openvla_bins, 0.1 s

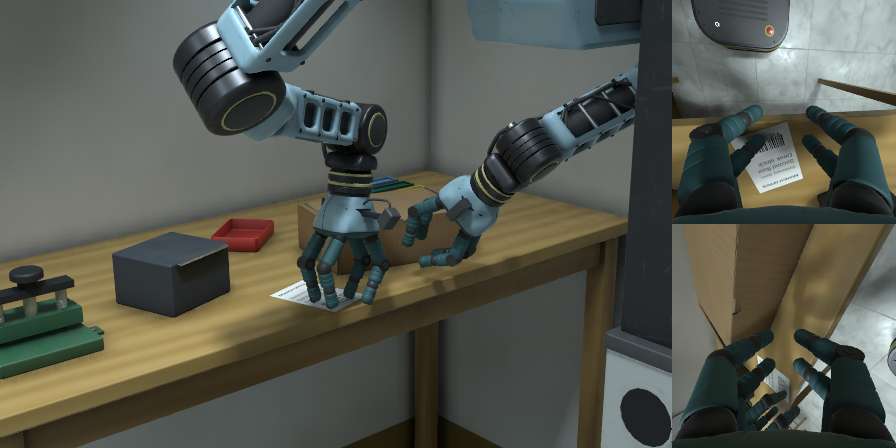R 129 32 1382, -56 57 59, 60 78 -19, 20, tips 19 -18 131, 19 18 131, -19 18 131, -19 -18 131. L 7 92 1275, -8 99 13, -76 3 -64, 44, tips 18 30 131, 19 -30 131, -19 -30 131, -19 29 131. Base. Camera 1274, -2 -96 -28

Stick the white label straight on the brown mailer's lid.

128 128 128 128 128 128 45 128 128 128 128 128 128 128 128 128 128 128 128 127 126 126 128 130 128 101 128 128 128 128 128 128 128 128 128 128 128 128 128 128 128
